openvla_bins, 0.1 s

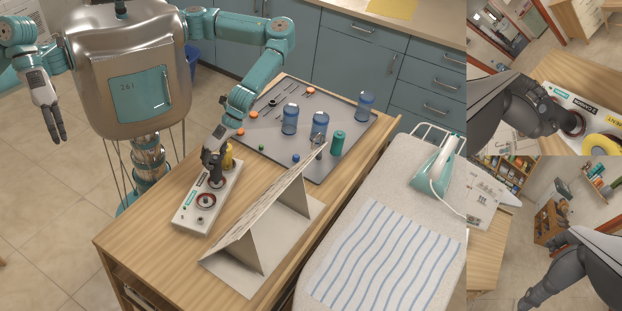R -427 -80 1055, 1 70 72, 43 65 -63, 96, tips 15 -12 123, 21 106 124, 4 106 125. L -57 16 1377, 0 69 72, 70 -52 50, 34, tips 15 -22 124, 24 -71 125, 6 -71 125. Base. Camera 1142, 0 -70 -72

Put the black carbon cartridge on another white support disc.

128 128 128 128 128 128 255 128 128 128 128 128 128 128 128 128 128 129 129 128 128 128 52 128 128 128 128 128 128 128 128 128 128 128 128
